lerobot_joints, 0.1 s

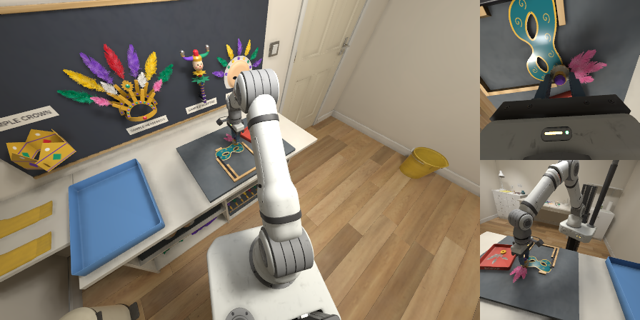R joints 1 46 85 0 50 71, 679 -9 71, 0 0 -100, 95 31 0, 35. Torso joints 481. Camera -2 132 708, 62 -15 -77, -24 -97 0
{"j1.pos": 0.7, "j2.pos": 45.6, "j3.pos": 84.8, "j4.pos": -0.2, "j5.pos": 49.6, "j6.pos": 71.5, "grip.pos": 31, "t1.pos": 481.3}

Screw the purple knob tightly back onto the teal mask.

{"j1.pos": 0.9, "j2.pos": 45.5, "j3.pos": 84.8, "j4.pos": -0.1, "j5.pos": 49.6, "j6.pos": 42.9, "grip.pos": 31, "t1.pos": 481.4}
